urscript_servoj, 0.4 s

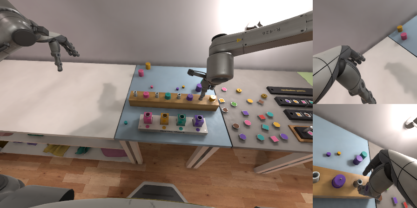R joints 106 58 -109 114 -117 68 -71, 585 -194 105, 0 0 -100, 92 -39 0, 16, tips 15 27 134, 17 73 135, 7 47 79, -11 44 70. L joints 34 78 -14 118 68 -82 41, 608 441 234, 0 0 -100, -100 0 0, 104, tips 9 10 133, 25 -112 135, 6 -113 135, -11 -113 131. Torso joints 625. Base. Camera 132 7 539, 64 5 -77, 7 -100 0
servoj([1.8506, 1.0206, -1.9047, 1.9961, -2.0335, 1.1836, -1.2444]) # right
rq_move(215) # right
set_thumb([0.015, 0.027, 0.134]) # right
set_index([0.017, 0.073, 0.135]) # right
set_middle([0.007, 0.047, 0.079]) # right
set_ring([-0.011, 0.044, 0.070]) # right
servoj([0.6010, 1.3659, -0.2398, 2.0629, 1.1881, -1.4365, 0.7107]) # left
rq_move(0) # left
set_thumb([0.009, 0.010, 0.133]) # left
set_index([0.025, -0.112, 0.135]) # left
set_middle([0.006, -0.113, 0.135]) # left
set_ring([-0.011, -0.113, 0.131]) # left
set_torso([0.625])
set_base([0.000, 0.000, 0.0000])

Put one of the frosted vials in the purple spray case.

servoj([1.8374, 1.0135, -1.9069, 1.9947, -2.0498, 1.1818, -1.2309]) # right
rq_move(221) # right
set_thumb([0.015, 0.031, 0.134]) # right
set_index([0.016, 0.072, 0.135]) # right
set_middle([0.007, 0.047, 0.080]) # right
set_ring([-0.011, 0.043, 0.071]) # right
servoj([0.6020, 1.3653, -0.2405, 2.0623, 1.1879, -1.4369, 0.7106]) # left
set_base([0.000, 0.000, -0.0002])
